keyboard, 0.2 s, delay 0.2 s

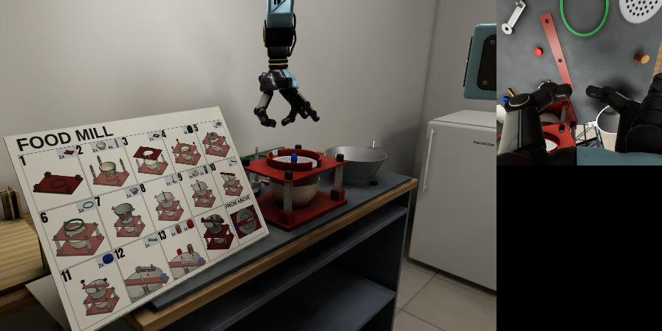R 98 224 1174, 3 100 2, 88 -4 48, 22, tips 0 -24 158, 30 125 157, 0 21 160, -30 125 157. Base. Camera 393, 0 29 96, 100 0 0

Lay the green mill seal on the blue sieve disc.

> a1 f6 w22 e8 x1
